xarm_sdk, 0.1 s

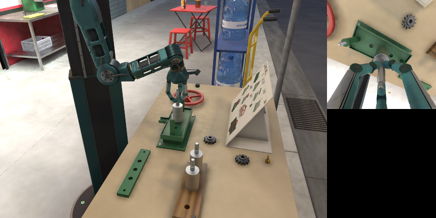R 102 345 174, 0 0 -100, 85 -53 0, 6, tips 0 -11 152, 9 5 151, -10 6 152. Base. Camera 1100 19 719, -84 22 -49, 26 96 -2
arm.set_servo_cartesian([102.2, 345.4, 174.0, -179.7, 0.0, 57.8])
arm.set_gripper_position(36)
arm.move_thumb(0.0, -11.4, 151.5)
arm.move_index(9.4, 5.4, 151.4)
arm.move_middle(-10.4, 6.0, 151.7)
base.move(0.0, 0.0, 0.0)

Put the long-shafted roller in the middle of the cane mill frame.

arm.set_servo_cartesian([102.4, 344.6, 171.9, -179.7, 0.0, 57.8])
arm.set_gripper_position(169)
arm.move_thumb(0.0, 16.4, 132.6)
arm.move_index(-22.4, -13.5, 122.5)
arm.move_middle(21.6, -16.0, 121.7)
